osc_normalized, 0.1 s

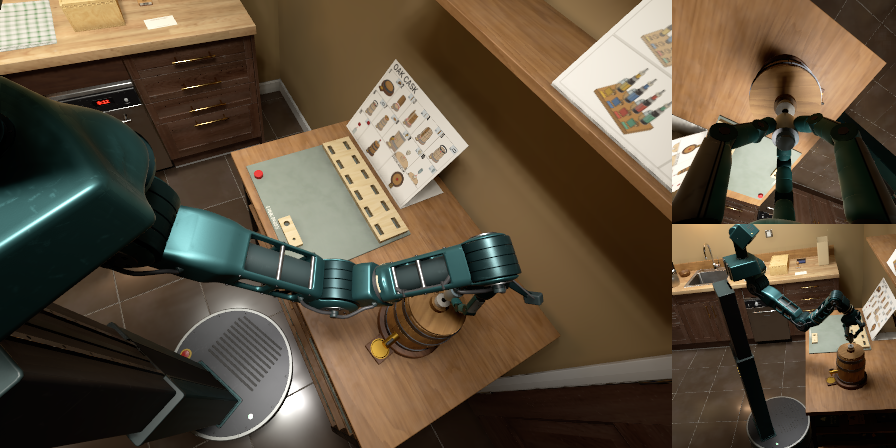R 414 -431 308, 0 0 -100, -90 43 0, 23, tips 0 -19 151, 19 11 151, -17 10 151. Base. Camera 51 -300 925, 45 22 -86, 60 -79 12

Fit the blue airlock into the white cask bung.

[-0.002, -0.002, -0.013, 0.000, 0.000, 0.000, 0.89, 0.000, 0.000, 0.000, 0.000, 0.000, 0.000, 0.000, 0.000, 0.000, 0.000, 0.000, 0.000]
